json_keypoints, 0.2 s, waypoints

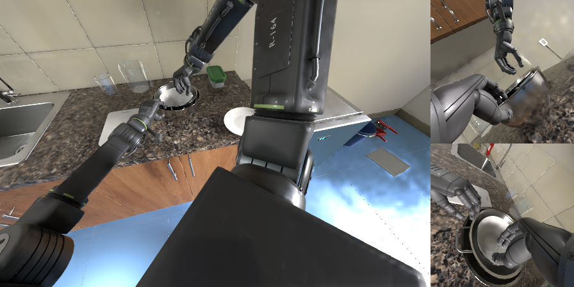R 480 -461 147, 1 0 -100, 100 2 1, 20, tips 12 23 105, 18 55 105, 3 56 105, -10 56 102, -23 58 92. L 517 -359 103, 24 -68 -69, -23 65 -72, 20, tips 13 -23 104, 18 -55 105, 3 -56 106, -10 -56 102, -23 -58 92. Camera 93 -68 481, 32 -53 -78, -86 -52 0
{"right": {"points": [478.9, -460.6, 266.9, 459.9, -460.9, 146.7, 499.9, -460.3, 147.1], "thumb": [12.3, 23.0, 104.7], "index": [17.6, 55.5, 105.2], "middle": [3.4, 55.7, 105.4], "ring": [-10.5, 56.2, 102.3], "little": [-23.1, 57.9, 91.9]}, "left": {"points": [488.0, -277.4, 186.1, 512.3, -346.1, 88.7, 521.4, -372.2, 117.6], "thumb": [12.8, -22.8, 104.3], "index": [17.6, -55.1, 105.3], "middle": [3.4, -55.6, 105.5], "ring": [-10.5, -56.2, 102.2], "little": [-23.0, -57.8, 92.0]}}

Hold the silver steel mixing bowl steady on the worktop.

{"right": {"points": [480.5, -460.9, 264.8, 461.3, -461.4, 144.7, 501.2, -460.8, 144.9], "thumb": [12.2, 22.8, 103.9], "index": [17.6, 55.7, 105.2], "middle": [3.4, 55.6, 104.7], "ring": [-10.5, 56.1, 102.3], "little": [-23.0, 58.2, 91.9]}, "left": {"points": [488.2, -277.8, 182.2, 512.5, -346.3, 84.6, 521.6, -372.6, 113.6], "thumb": [12.9, -22.7, 104.2], "index": [17.6, -55.7, 105.4], "middle": [3.4, -56.0, 105.7], "ring": [-10.5, -56.8, 102.3], "little": [-23.0, -58.2, 91.9]}}
